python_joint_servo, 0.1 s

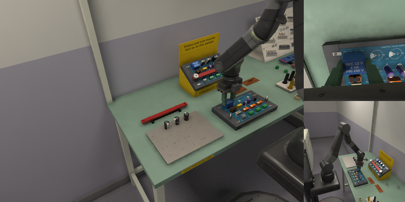R joints -12 37 105 2 42 12, 443 21 45, -9 0 -100, -1 -100 0, 41. Torso joints 506. Base. Camera -99 684 693, 72 -33 -61, -48 -88 -8
arm.servo_j([-0.213, 0.653, 1.840, 0.030, 0.739, 0.203])
arm.gripper.move(0.041)
torso.move(0.506)
base.move(0.000, 0.000, 0.000)

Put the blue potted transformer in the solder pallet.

arm.servo_j([-0.219, 0.652, 1.839, 0.030, 0.735, 0.209])
arm.gripper.move(0.031)
